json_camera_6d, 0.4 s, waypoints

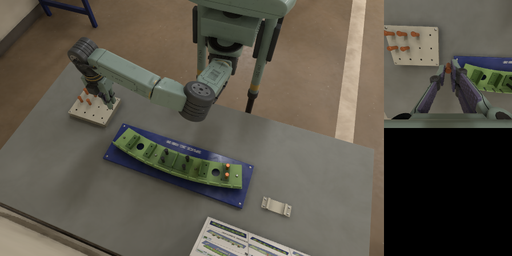R -314 -100 1004, 2 50 87, 94 27 -18, 12. Base. Camera 1823, -3 -50 -87
{"arm": {"position": [-0.314, -0.100, 1.004], "rotation": [0.326, -0.823, 0.464, 0.945, 0.272, -0.182], "gripper": 0.012}, "base": [0.000, 0.000, 0.000]}

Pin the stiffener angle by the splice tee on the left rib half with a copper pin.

{"arm": {"position": [-0.191, -0.025, 0.958], "rotation": [0.295, -0.834, 0.466, 0.955, 0.242, -0.173], "gripper": 0.008}, "base": [0.000, 0.000, 0.000]}
